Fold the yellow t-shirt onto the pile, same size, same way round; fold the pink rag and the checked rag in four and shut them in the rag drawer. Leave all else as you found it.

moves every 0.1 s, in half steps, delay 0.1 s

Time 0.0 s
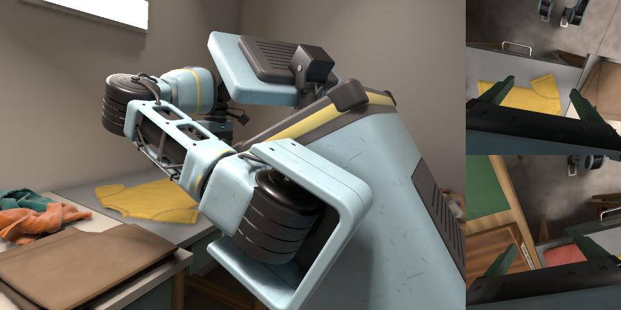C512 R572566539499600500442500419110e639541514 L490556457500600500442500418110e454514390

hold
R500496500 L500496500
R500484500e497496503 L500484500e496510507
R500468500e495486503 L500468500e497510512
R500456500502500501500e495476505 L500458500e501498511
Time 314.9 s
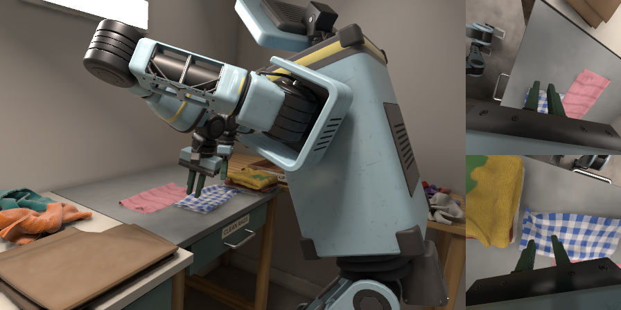C512 R496583525499600500491500400032e559522572 L476579459483598512408480533016e445491396

L505498497500500500500 B461500500
R508494494502500501500 B452500500
B451500500
B460500500
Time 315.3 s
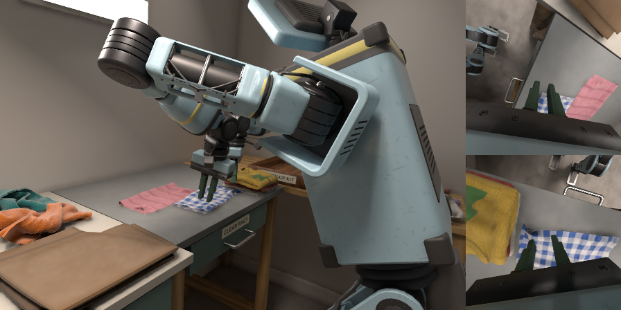C512 R508583517500600500492500400032e570522564 L488579450483598512408480533016e457491388

B477500500
R495504505
hold
hold
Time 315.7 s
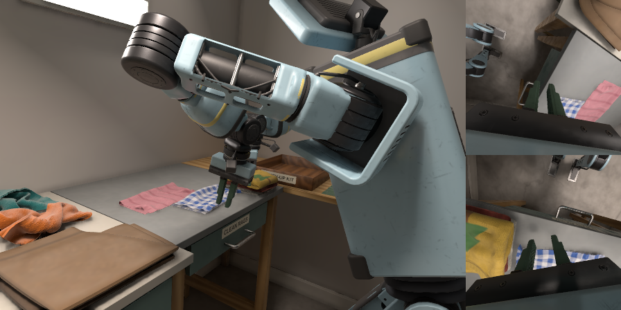C512 R518582510499600501492501400032e580522557 L499579443483598512408480533016e467491381

hold
hold
hold
hold
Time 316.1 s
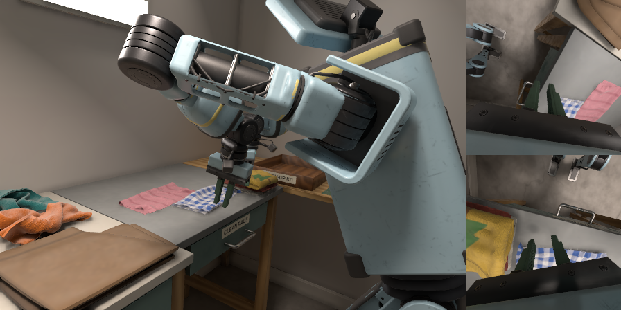C512 R517583511500600500492500400032e579522557 L497579444483598512408480533016e466491381

R502500492501494502496
R507500481505488503500
R511500474507484506500
R510502472507482506500
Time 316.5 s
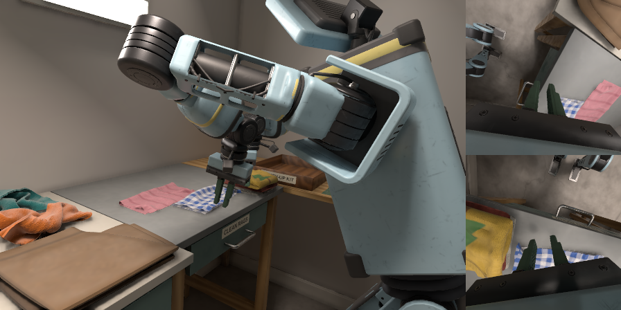C512 R518583509498600502496502400028e579522557 L497579444483598512408480533016e466491381

R511504468507478506500
R511504466508476508500
R514506462510474509500
R514506462510472509500
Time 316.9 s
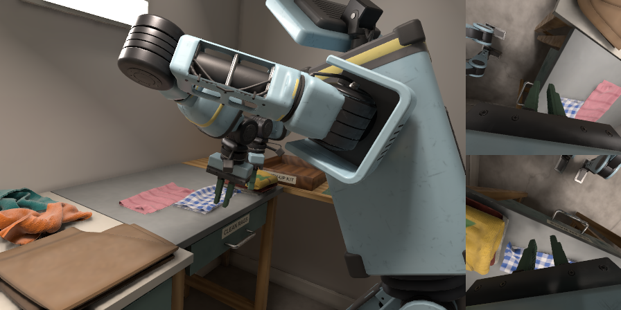C512 R520584502492599507511508401028e577522556 L497579444483598512408480533016e466491381

R515508460512470509500
R513510460512470509500
R513512458511470511500
R513516460514472510500e470500480
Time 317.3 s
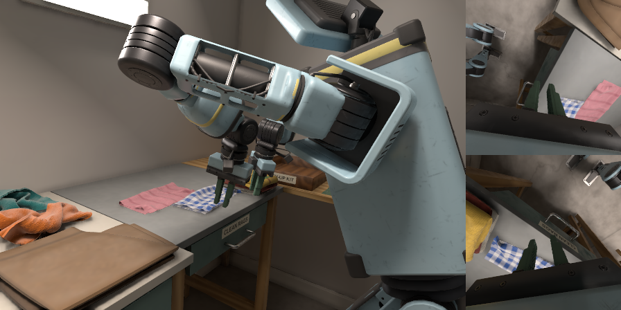C512 R523585494483598513532518407028e573523553 L497579444483598512408480533016e466491381

R513520458518474511500
R513524458520476511500
R516532457518478511500
R515536459518480509500
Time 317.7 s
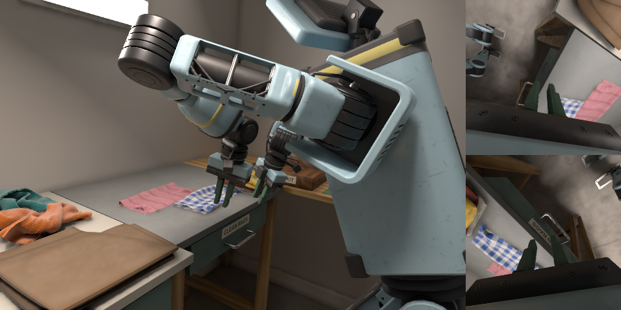C512 R526590485472594520547532418028e565525547 L497579444483598512408480533016e466491381

R515540460520480510500
R509540465520478511500
R508540469518478511500
R504538476518480509500
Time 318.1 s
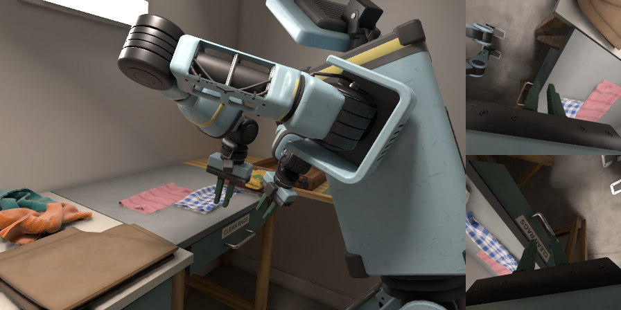C512 R529598476460587528556547432028e556531536 L497579444483598512408480533016e466491381

R500536484516482509500e476514458
R496532491514484508500
R490530497513488506500
R487530503512490503500
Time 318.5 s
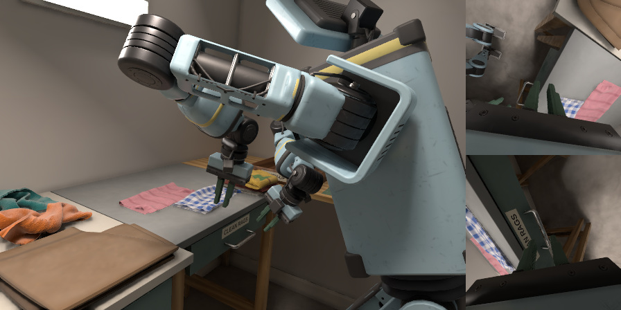C512 R529606473450580533560559447028e552535527 L497579444483598512408480533016e466491381

R483526508510492503500
R481524509510492503500
R480520511508494502500
R485516510505496503500
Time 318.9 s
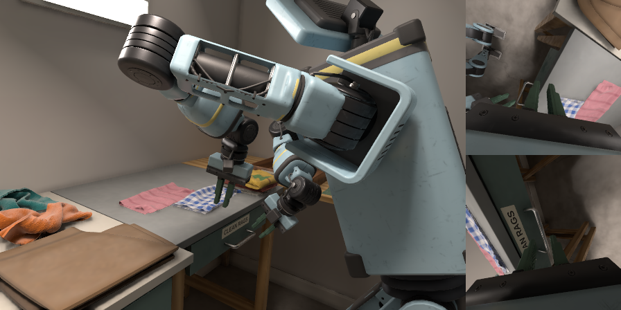C512 R526612474446576536562565456028e550537524 L497579444483598512408480533016e466491381

R492510506503496503500
R498504501502498501500
hold
hold
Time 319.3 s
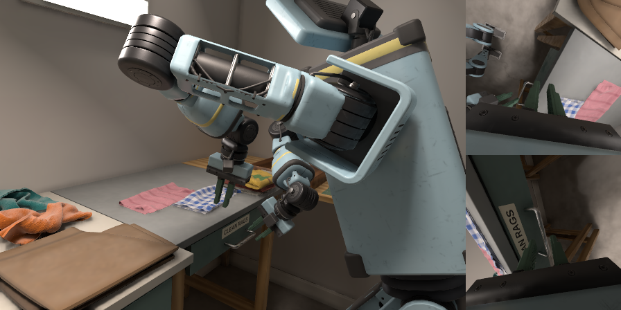C512 R524614475444574537562567459028e550537523 L497579444483598512408480533016e466491381

hold
R498502501
R495506503
R495510505
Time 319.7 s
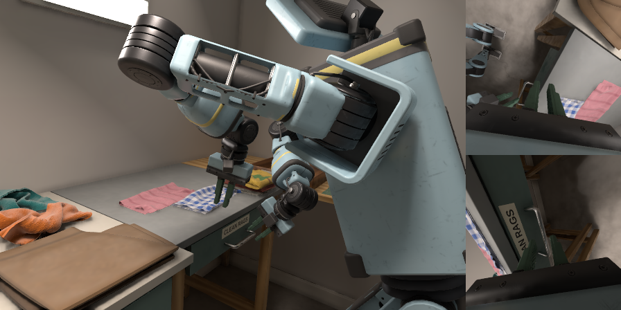C512 R523614475444574537562567459028e550537523 L497579444483598512408480533016e466491381

R495510505
R493510504
R493508504
R495508505
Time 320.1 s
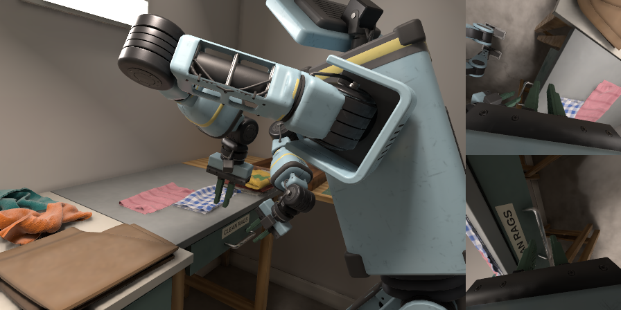C512 R522616476444574537562567459028e551538524 L497579444483598512408480533016e466491381

R495508505e498498499
R493510504e497498497
R493508504
R495508505
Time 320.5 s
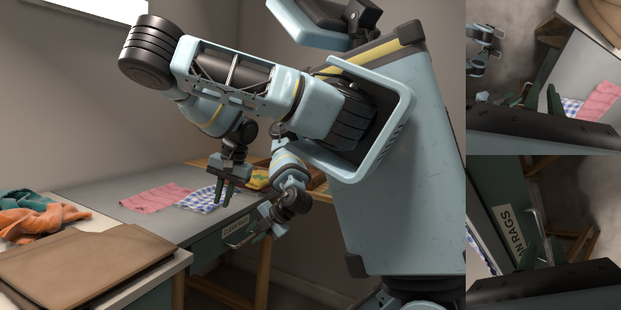C512 R520618477444574537562567459028e550538523 L497579444483598512408480533016e466491381

R495510505
R495510505
R493508504
R493508502e509510506
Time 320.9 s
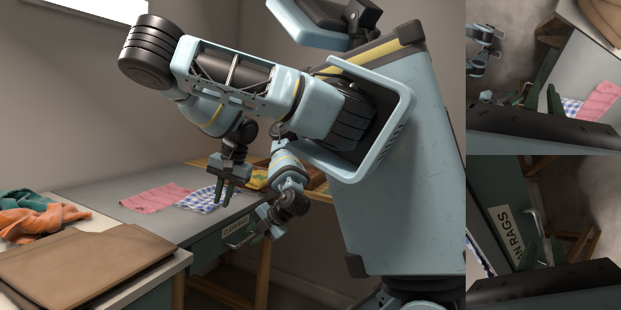C512 R519620478444574537562567459028e551538524 L497579444483598512408480533016e466491381

R495508503e511514507
R495510505e509514506
R495510505e507510506
R493508504e509510506
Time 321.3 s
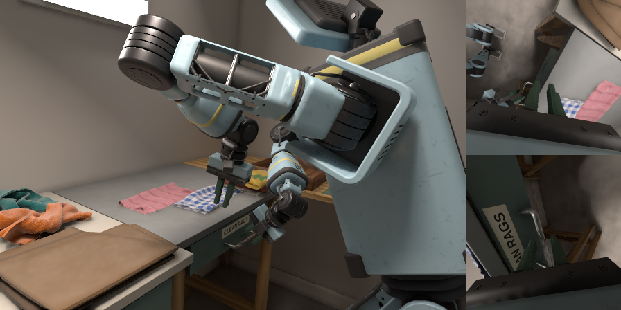C512 R518622479444574537562567459028e552541525 L497579444483598512408480533016e466491381

R495506503
R498504501
hold
hold
hold
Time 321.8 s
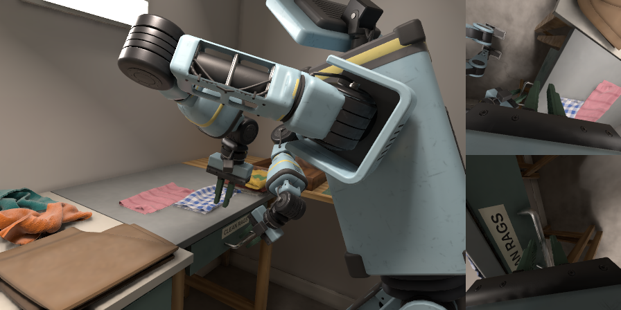C512 R517623480444574537562567459028e553542525 L497579444483598512408480533016e466491381

R500500500500500500493
hold
R500500500500500500493
hold
R500500500500500500495
